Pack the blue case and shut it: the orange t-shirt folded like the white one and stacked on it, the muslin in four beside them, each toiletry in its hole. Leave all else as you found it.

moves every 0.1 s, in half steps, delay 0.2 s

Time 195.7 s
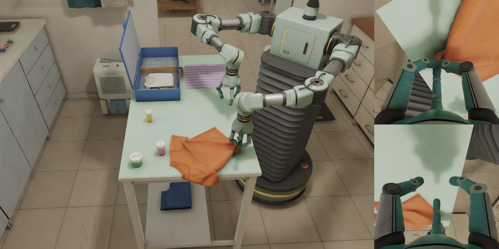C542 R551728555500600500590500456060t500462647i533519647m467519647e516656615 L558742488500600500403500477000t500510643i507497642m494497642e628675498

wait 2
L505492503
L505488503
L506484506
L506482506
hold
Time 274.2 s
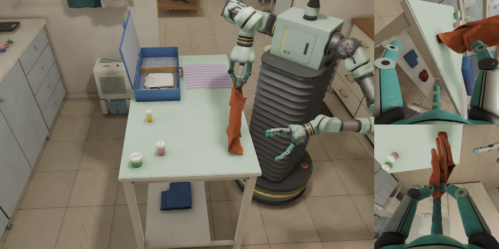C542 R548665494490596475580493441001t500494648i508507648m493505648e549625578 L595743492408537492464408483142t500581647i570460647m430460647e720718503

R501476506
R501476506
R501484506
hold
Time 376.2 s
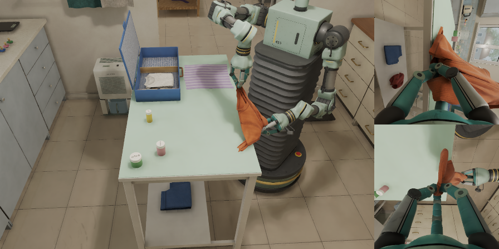C542 R556692535498600496589500455001t500495647i507507648m492506649e537635606 L585749514411532467490417445018t500491642i483494638m489520644e687754577

hold
Lm546500464
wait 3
R503492514 L510494518501506503500
R502490520 L503492521501512503500
R501488524 L497492524501516503500
R502488527 L494492525501516503500
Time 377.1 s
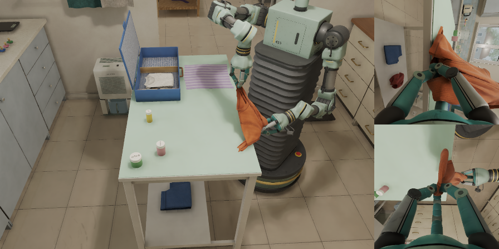C542 R556692535498600496589500455001t500495647i507507648m492506649e537635606 L584749514411532468490417445018t500491642i483494638m489520644e687753577

R501490529 L493494526502516501500
R499490528 L491494525501516503500
R499490528 L489494526501518503500
R499488528 L489494526499518502500
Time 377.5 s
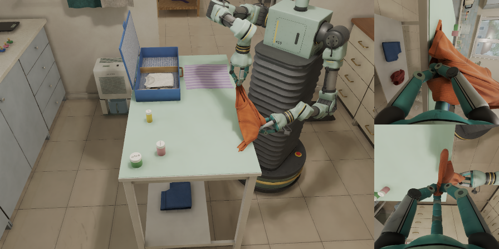C542 R556691539498600496589500455001t500495647i507507648m492506649e535635608 L581748515409532474486417446018t500491642i483494638m489520643e687753573

R499490528 L489494526500518500500
R499490528 L486494527502518501500
R499490528 L486494527502518501500m545500465
R499490528 L486494527501518503500
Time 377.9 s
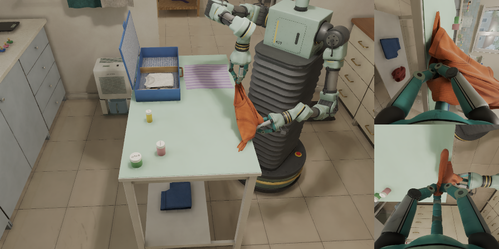C542 R556691542498600496589500455001t500495647i507507648m492506649e533634611 L578748517407533481481417448018t500490641i483494638m489520643e687751569

L491494522501514503500
hold
R501494510
hold
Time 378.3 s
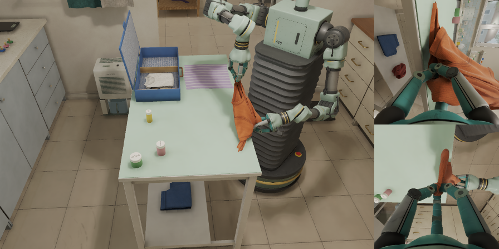C542 R556690545498600496589500455001t500495647i507507648m492506649e531634614 L575748519406532488478417449018t500490642i483494638m490520643e686750565

hold
hold
hold
hold
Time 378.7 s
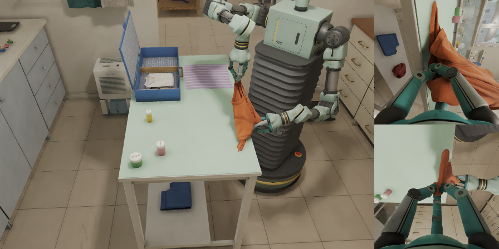C542 R556690545498600496589500455001t500495647i507507648m492506649e531634614 L575748519406532488478417449019t500490641i482494638m490520643e686750565

hold
hold
hold
L504496519
R501492510 L508496521
R501490513 L510496525
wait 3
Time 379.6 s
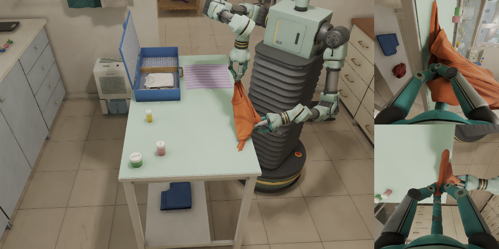C542 R556690546498600496589500455001t500495647i507507648m492506649e531634614 L575748519406532488478417449019t500490641i482494638m490520643e686750565

hold
R503490511 L510496525
R504490512 L514496527
R504490512 L514496527
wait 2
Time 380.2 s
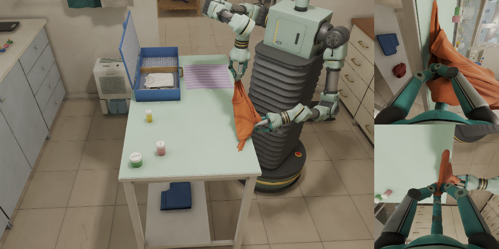C542 R556689546498600496589500455001t500495647i507507648m492506649e530633615 L576748520406532488478417449018t500490641i483494638m490520643e687750566

hold
R503490511 L511494528
R503488514 L514494530
L514494530
R504490512
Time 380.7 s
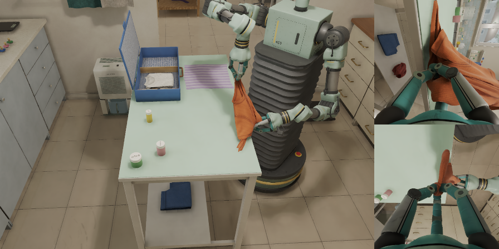C542 R556689546498600496589500455001t500495647i507507648m492506649e530633615 L576748520406532488478417449018t500490641i482494638m490520643e687750566

hold
hold
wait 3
R503490511 L514494530
R503488514 L517494534
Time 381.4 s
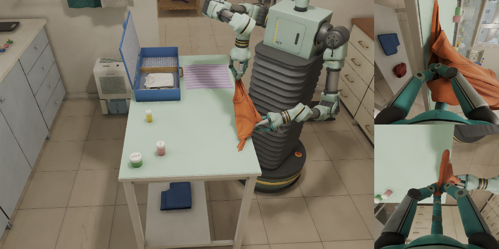C542 R556689547498600496589500455001t500495647i507507648m492506649e530633615 L577748520406533488478417449018t500490641i482494638m490520643e688750566

hold
L515494533
hold
hold
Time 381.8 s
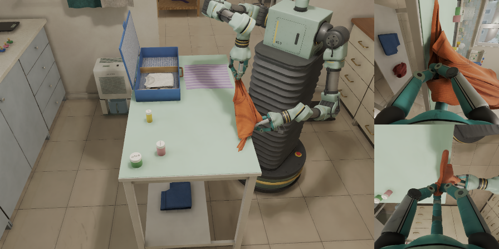C542 R556689547498600496589500455001t500495647i507507648m492506649e530633616 L577748521406533488478417449018t500490642i483494638m490520643e689751567

hold
hold
hold
R504490512 L517494534
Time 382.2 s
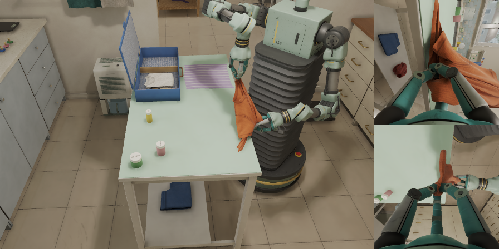C542 R557689547498600496589500455001t500495647i507507648m492506649e530633616 L577748521406533488478417449018t500490641i482494638m490520643e689751567

R505488515 L519494538
hold
hold
hold
hold
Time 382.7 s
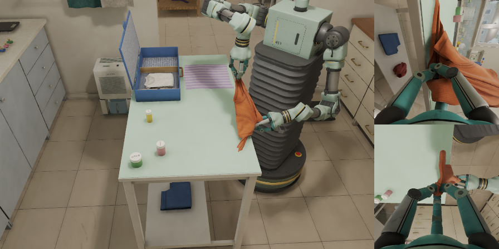C542 R557689548498600496589500455001t500495647i507507648m492506649e530632616 L578748521406533487478417449018t500491642i483494638m490520643e689751568

hold
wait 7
R505488515 L519494538
R507488516 L520494540
R507488516 L521492542
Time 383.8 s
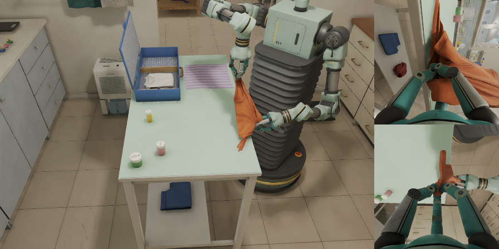C542 R557689548498600496589500455001t500495647i507507648m492506649e530632616 L578748521406533487478417449018t500490641i483494638m490520643e689751568

R505488515 L518492539
hold
hold
hold
hold
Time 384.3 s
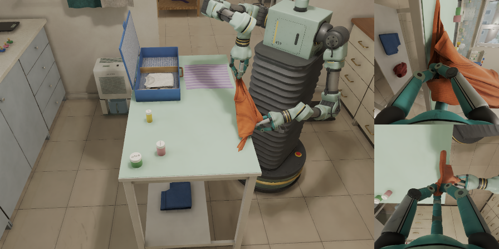C542 R557688549498600496589500455001t500495647i507508648m492506649e529632617 L578748522406533487478417449018t500490642i483494638m490520643e690751568

hold
R505488515 L521492542
R508488517 L525492544
hold
R504492509 L502492508500500500500
hold
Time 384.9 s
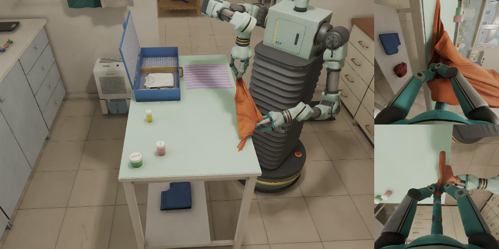C542 R558688549498600496589500455001t500495647i507508648m492506649e529632617 L579748522407533487478417449018t500490641i483494638m490520643e690751569

R501492510 L504492512499502502500
hold
hold
hold
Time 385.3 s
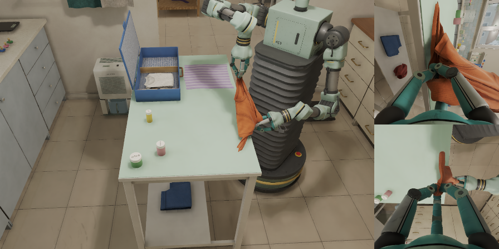C542 R558688550498600496589500455001t500495647i507508648m492506649e529632617 L578748520407534485478417449018t500490642i482494638m490520643e688751568

hold
R502490508
hold
hold
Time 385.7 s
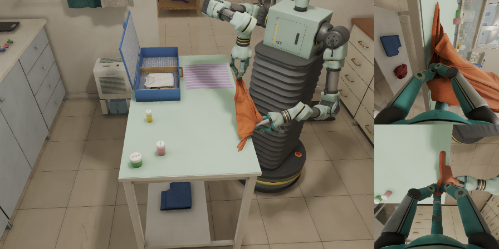C542 R558689549498600496589500455001t500495647i507508648m492506649e529632617 L578748520407534485478417449019t500490641i482494638m490520643e688751568

hold
hold
hold
hold
hold
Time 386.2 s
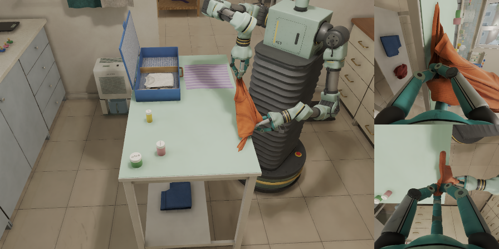C542 R558688549498600496589500455001t500495647i507508648m492506649e529632617 L578748520407534485478417449018t500490641i482494638m490520643e688751568

R501490510500474500500
R502492508500446500500
R502492508498424499500
R500492507497416501500
R500492507497414501500
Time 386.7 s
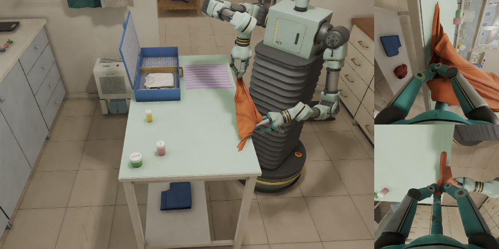C542 R558689549499600496594500465001t500495647i507508648m492506649e529632617 L578748520407534485478417449019t500490641i482494638m490520643e688751567

R499492509499414502500
R502492508500414500500
R502492508500418500500
R502490508500440500500
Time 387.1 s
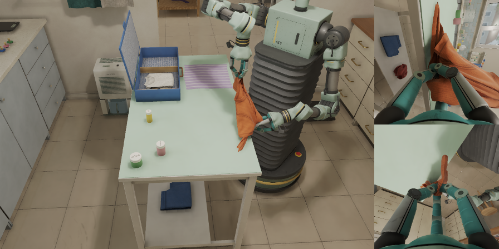C542 R558689549501600495599500511001t500495647i507508648m492505649e529632618 L578748520407534485478417450018t500490641i482494638m490520643e688751568

hold
hold
R502492508
Rm541477459
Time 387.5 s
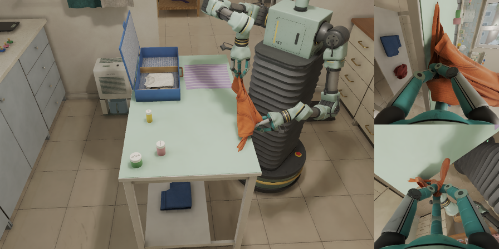C542 R558689549503600496589500546001t500496647i505509647m491505649e530631618 L578748520407534485478417450019t500490641i482494638m490520643e688751568

hold
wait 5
R514490504 L518494516
R526488500 L528494508
R536488494 L534494502
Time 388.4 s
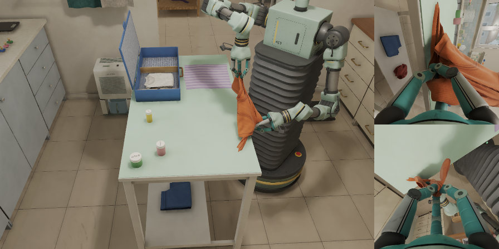C542 R558689549503600496588499547001t500496647i505509647m491505649e529631618 L578748520407534485478417449019t500490641i482494638m490520643e688751568

R539488491 L537494497
R540488489 L537494497
R538488488 L536494494
R539488487 L538494493
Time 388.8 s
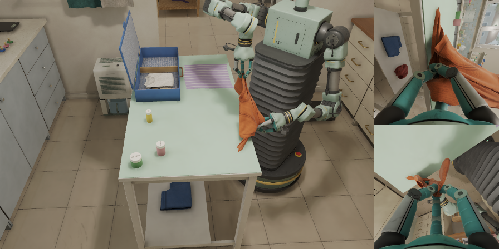C542 R562688547503600496588500547001t500496647i505509647m491505649e532631615 L580748518407534485478417449019t500490641i482494637m490520643e691750566

R539486487 L537494490
R537486486 L536494487
R535486486 L535494489
R526490493 L531494496
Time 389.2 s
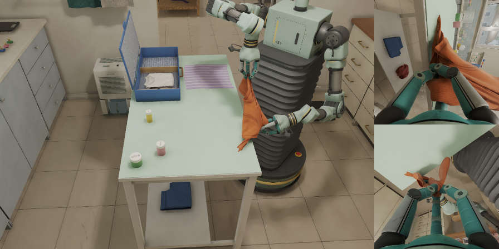C542 R568688544503600496588499547001t500496647i505509647m491504649e535630611 L584748514407534486478417449019t500490641i482494637m490520643e694749563

L525494501
hold
hold
hold
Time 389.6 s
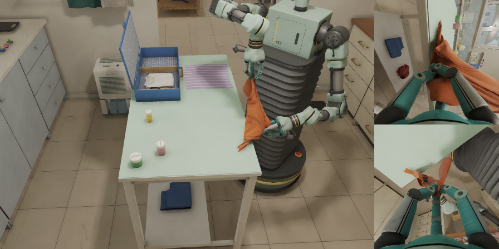C542 R572687542503600496588500547001t500496647i505509647m491504649e539630608 L586747511407534486478417449019t500489641i482494637m490520643e696747561

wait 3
R506490509 L522496514
R508488510 L525496516
L525496516t500483485
hold
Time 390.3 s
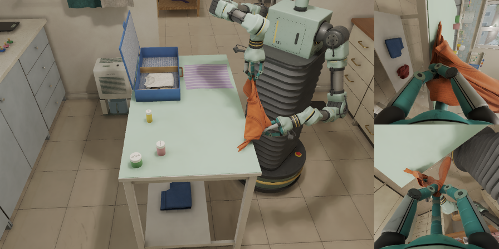C542 R572687541503600496588499547000t500496647i505509647m491504649e539630607 L586747511407533486478417449020t500489641i481494637m490520643e696747561

R506490509
Lt500483484
hold
hold
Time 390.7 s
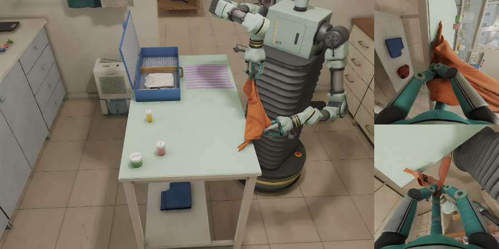C542 R572687542503600496588499547001t500496647i504509647m490504649e539630607 L587748511407534486477417449019t500490641i482494637m490520643e696747561

hold
R506488509 L528494515
R508488510 L532494517
R510488511
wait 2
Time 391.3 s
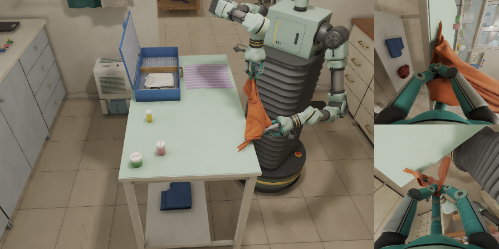C542 R573687542503600496588499547000t500496647i504509647m490504649e539629608 L587748512407534486477417449019t500489641i482494637m490520643e697747562

hold
hold
hold
R508488510 L532494517
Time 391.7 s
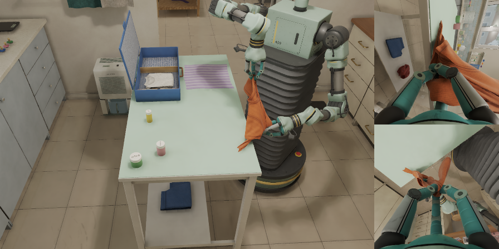C542 R573687542503600496588499547000t500496647i504509647m490504649e539629608 L587748512407534486477417449019t500490641i482494637m490520643e697747562

R510488511 L535494519
hold
hold
hold
hold
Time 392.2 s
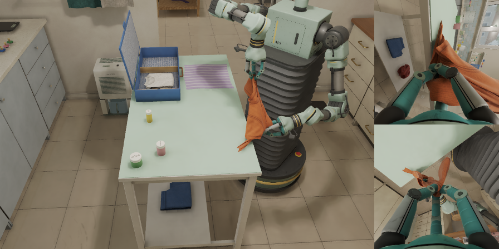C542 R573687542503600496588499547000t500496647i504509647m490504649e539629608 L588748512407534486477417449019t500489641i482494637m490520643e698747562

hold
hold
hold
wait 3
Lm543499467
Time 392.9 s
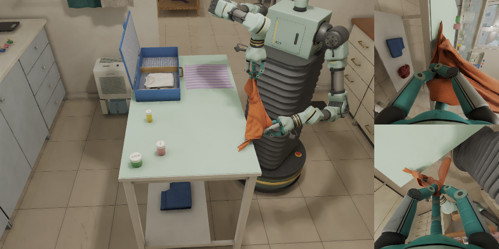C542 R573687543503600496588499547000t500496647i504509647m490504649e539629608 L588748512407534486477417449018t500490641i482494637m491521642e698747562

hold
hold
hold
hold
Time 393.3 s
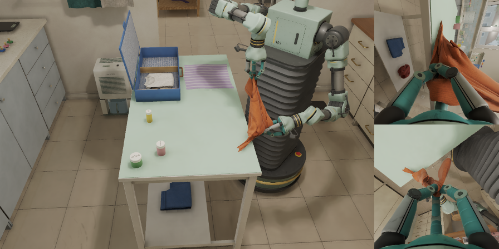C542 R573687543503600496588499547000t500496647i504509647m490504649e539629608 L589748512407534486477417449019t500490641i482494637m491521642e699747562

hold
hold
hold
hold
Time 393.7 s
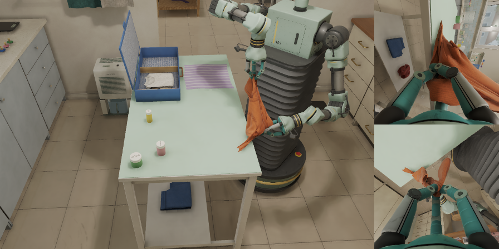C542 R573687543503600496588499547000t500496647i504509647m490504649e539629608 L589748512407534486477417449019t500490641i482494637m491521642e699747562

hold
hold
hold
hold
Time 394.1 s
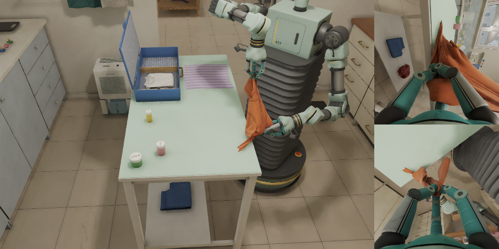C542 R573687543503600496588499547000t500496647i504509647m490504649e539629608 L589748512407534486477417449019t500490641i482494637m491521642e699747562

hold
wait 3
R515488514 L538494522
R524488518 L549494528
R524488518 L549494528
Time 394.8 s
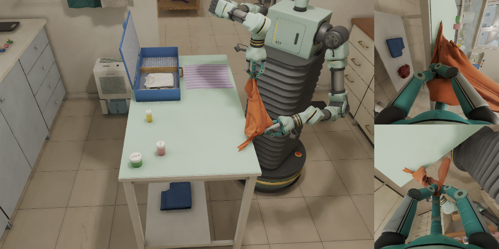C542 R573687543503600496588499547000t500496647i504509647m490504649e539629608 L589748512407534486477417449018t500490641i482494637m491521642e699747562

hold
hold
R506492509 L506492506499500502500
hold
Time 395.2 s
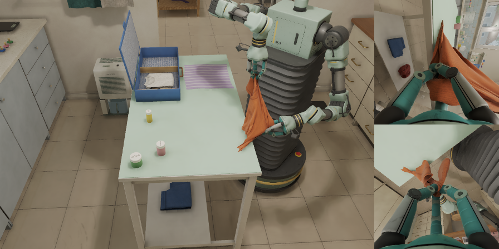C542 R575687544503600496588499547000t500496647i504509647m490504649e539629608 L590748513407534485477417449018t500490641i482495638m491521642e701747563

hold
hold
hold
hold
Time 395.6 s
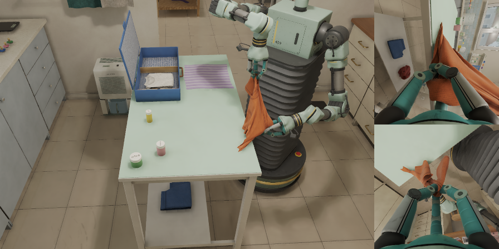C542 R576687544503600496588500547000t500496647i504509647m490504649e539629608 L589747512408534484478416450018t500490641i482494637m491521642e698748563

hold
hold
hold
hold
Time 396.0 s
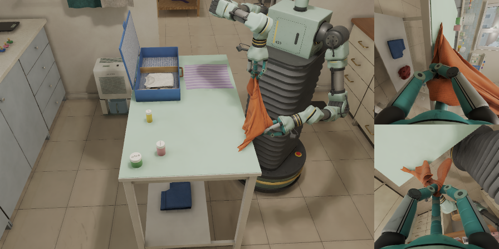C542 R576687544503600496588499547000t500496647i504509647m490504649e539629608 L589748512408534484478416450018t500490641i482495637m492521642e698748563

hold
hold
hold
hold
